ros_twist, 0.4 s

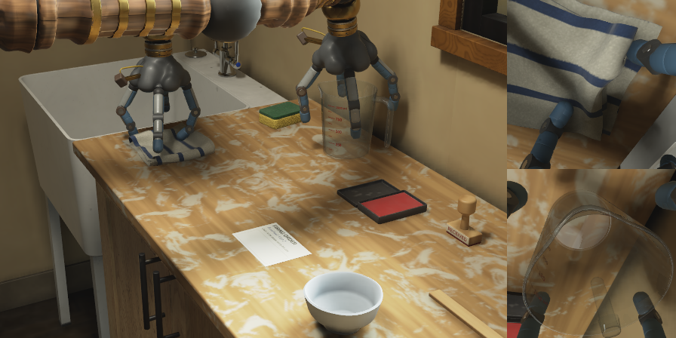R 926 34 999, 16 6 -98, 90 -42 12, 164, tips 0 -92 179, 92 0 179, 0 92 179, -92 0 179. L 596 282 919, -3 -6 -100, -91 42 1, 82, tips 0 60 178, 146 0 158, 2 -41 178, -146 0 157. Camera -23 -1371 1635, 41 81 -42, 89 -46 -1

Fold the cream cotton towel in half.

right_twist: {linear: {x: -0.003, y: 0.001, z: 0.034}, angular: {x: 0.00, y: 0.00, z: 0.00}}
right_gripper: {position: 0.165}
right_thumb: {thumb_x: 0.000, thumb_y: 0.000, thumb_z: 0.000}
right_index: {index_x: 0.000, index_y: 0.000, index_z: 0.000}
right_middle: {middle_x: 0.000, middle_y: 0.000, middle_z: 0.000}
right_ring: {ring_x: 0.000, ring_y: 0.000, ring_z: 0.000}
left_twist: {linear: {x: 0.001, y: 0.003, z: 0.031}, angular: {x: 0.00, y: 0.00, z: 0.00}}
left_gripper: {position: 0.088}
left_thumb: {thumb_x: 0.000, thumb_y: 0.000, thumb_z: 0.000}
left_index: {index_x: 0.000, index_y: 0.000, index_z: 0.000}
left_middle: {middle_x: 0.000, middle_y: 0.000, middle_z: 0.000}
left_ring: {ring_x: 0.000, ring_y: 0.000, ring_z: 0.000}
